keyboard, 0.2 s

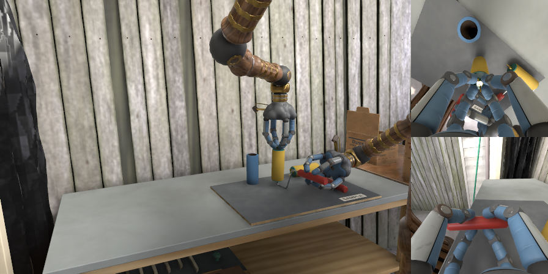R 384 390 1113, -86 13 -49, -25 74 63, 32, tips 0 -26 177, 26 -4 177, -2 26 177, -26 5 177. L 295 300 1269, -2 100 0, -20 0 98, 17, tips 0 19 179, 19 1 179, 0 -18 179, -18 0 178. Base. Camera 491, -1 20 98, 100 4 0

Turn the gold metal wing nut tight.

R> x15 L> e21
